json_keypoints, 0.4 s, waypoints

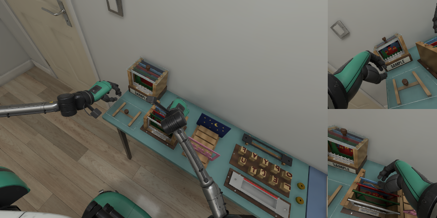R 603 43 131, 14 33 -94, 99 -9 11, 4, tips 14 36 124, 23 54 125, 5 56 125, -10 43 56, -22 41 51. L 532 287 127, 46 -13 -88, -89 -7 -45, 10, tips 15 -34 124, 24 -59 125, 6 -59 125, -10 -40 66, -21 -39 60. Base. Camera 243 -86 726, 50 22 -84, 52 -85 9
{"right": {"points": [586.8, 4.2, 242.9, 591.4, 44.2, 129.3, 614.8, 42.2, 131.9], "thumb": [14.5, 36.3, 123.9], "index": [23.3, 54.2, 125.4], "middle": [5.5, 55.6, 124.5], "ring": [-10.1, 42.6, 56.2], "little": [-21.7, 41.3, 50.9]}, "left": {"points": [476.8, 301.9, 233.0, 518.5, 285.6, 120.6, 545.0, 287.8, 134.1], "thumb": [14.6, -34.5, 124.4], "index": [23.6, -59.2, 125.4], "middle": [6.4, -59.5, 125.0], "ring": [-9.7, -40.0, 65.9], "little": [-21.4, -38.9, 59.6]}, "base": [0.0, 0.0, 0.000]}

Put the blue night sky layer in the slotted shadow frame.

{"right": {"points": [627.6, -63.3, 269.9, 628.8, -23.8, 155.6, 658.0, -25.4, 159.2], "thumb": [15.3, 34.2, 124.7], "index": [23.3, 59.2, 125.4], "middle": [6.5, 59.4, 125.5], "ring": [-10.1, 40.3, 62.5], "little": [-21.7, 39.1, 57.0]}, "left": {"points": [476.4, 301.9, 233.5, 518.1, 285.7, 121.1, 544.6, 287.9, 134.6], "thumb": [14.6, -34.6, 124.4], "index": [23.5, -58.6, 125.6], "middle": [6.5, -59.5, 124.9], "ring": [-9.8, -40.0, 65.8], "little": [-21.2, -38.8, 59.7]}, "base": [0.0, 0.2, 0.000]}
